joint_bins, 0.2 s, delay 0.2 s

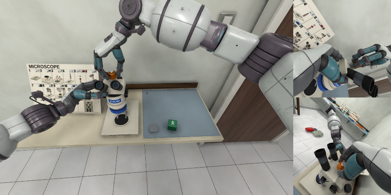R joints 119 22 -78 86 112 -72 -41, 710 121 1061, 0 1 -100, -24 97 1, 25, tips 22 34 153, 34 80 155, 9 79 154. L joints 59 69 -47 120 33 -1 129, 683 166 998, 16 -99 0, -98 -16 13, 74, tips 19 -20 156, 33 -110 157, 9 -118 154. Torso joints 398. Base. Head -3 43. Camera 231 -4 1355, 73 -4 -68, -5 -100 0

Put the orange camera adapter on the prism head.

128 128 128 128 128 128 128 22 128 128 128 128 128 128 128 128 128 128 128 128 128 128 128 128 128 128 128 128 128 128 128 128 128 128 128 128 128 128 128 128
